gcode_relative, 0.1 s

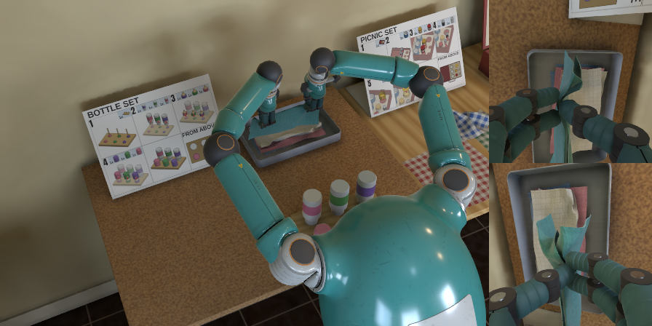R 624 -121 196, 31 -2 -95, -95 4 -31, 0, tips 0 -5 141, 12 4 144, -12 3 145. L 641 41 199, 30 -2 -95, 95 -5 30, 0, tips 0 -2 142, 12 -18 145, -12 -15 145. Base. Camera -558 604 1405, 63 -26 -73, -43 -90 -6

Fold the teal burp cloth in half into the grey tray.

M100 (base) 0.5 -8.2 0.1
